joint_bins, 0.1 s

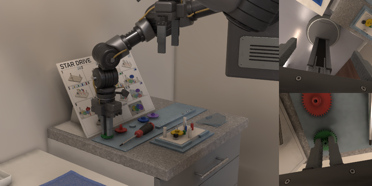R joints 76 4 -119 49 -58 7 68, 603 -143 25, 0 0 -100, -96 29 0, 13. L joints 119 5 -86 133 -74 25 -137, 315 39 394, 0 0 -100, 0 -100 0, 110. Torso joints 924. Camera -27 1119 593, 35 -89 -29, -93 -37 0

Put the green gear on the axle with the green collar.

132 132 128 139 127 126 133 0 128 128 128 128 128 128 128 255 128
